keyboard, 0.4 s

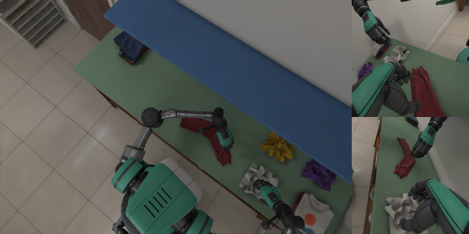R 408 1079 -92, 0 100 -1, -36 1 93, 56, tips 15 12 124, 21 82 125, 4 82 125, -12 82 122, -28 84 109. L 236 1110 165, 0 100 0, -50 0 86, 52, tips 15 -13 125, 21 -80 125, 4 -80 125, -13 -81 122, -28 -82 109. Base. Camera 1219, 0 96 27, 100 0 0

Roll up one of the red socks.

R> d2 s3 q1 x1 L> d3 s5 e2
